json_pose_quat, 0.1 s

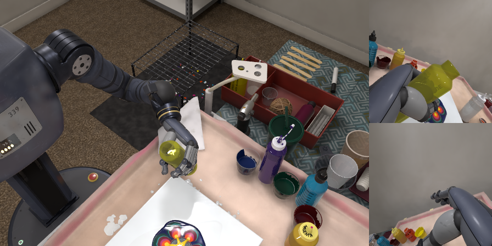R 572 -190 333, 28 91 -30, 96 -25 13, 96, tips 15 -12 123, 21 106 124, 4 106 125, -13 107 122, -28 104 102. L 453 189 190, 32 -87 -38, -95 -28 -16, 7, tips 16 -30 122, 21 -56 124, 4 -47 121, -12 -50 120, -27 -66 108. Camera 743 -91 915, -40 45 -80, 77 64 -2
{"right": {"position": [0.572, -0.190, 0.333], "rotation": [0.319, -0.614, -0.523, -0.497], "gripper": 0.096, "thumb": [0.015, -0.012, 0.123], "index": [0.021, 0.106, 0.124], "middle": [0.004, 0.106, 0.125], "ring": [-0.013, 0.107, 0.122], "little": [-0.028, 0.104, 0.102]}, "left": {"position": [0.453, 0.189, 0.190], "rotation": [0.277, 0.640, -0.530, 0.482], "gripper": 0.007, "thumb": [0.016, -0.030, 0.122], "index": [0.021, -0.056, 0.124], "middle": [0.004, -0.047, 0.121], "ring": [-0.012, -0.050, 0.120], "little": [-0.027, -0.066, 0.108]}}

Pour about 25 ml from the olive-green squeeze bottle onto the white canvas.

{"right": {"position": [0.571, -0.190, 0.333]}, "left": {"position": [0.478, 0.197, 0.182], "rotation": [0.216, 0.661, -0.564, 0.446], "gripper": 0.000, "thumb": [0.019, -0.057, 0.112], "index": [0.019, -0.040, 0.118], "middle": [0.004, -0.045, 0.121], "ring": [-0.012, -0.049, 0.120], "little": [-0.027, -0.066, 0.109]}}
